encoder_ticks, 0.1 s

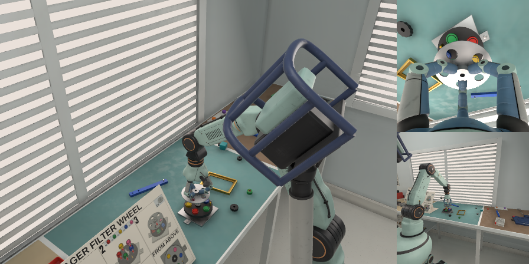R joints -4 14 104 -1 52 -34, 444 33 91, 0 0 -100, 78 62 0, 22, tips 0 -19 132, 16 9 132, -16 9 132. Torso joints 206. Base. Camera -253 787 1017, 57 -63 -53, -74 -68 1
1999,2206,3231,2035,2638,1664,22,0,-19,132,16,9,132,-16,9,132,206,0,0,2048

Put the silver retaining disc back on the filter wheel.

1999,2196,3266,2040,2618,1662,7,0,-14,129,8,4,126,-7,4,126,206,0,0,2048
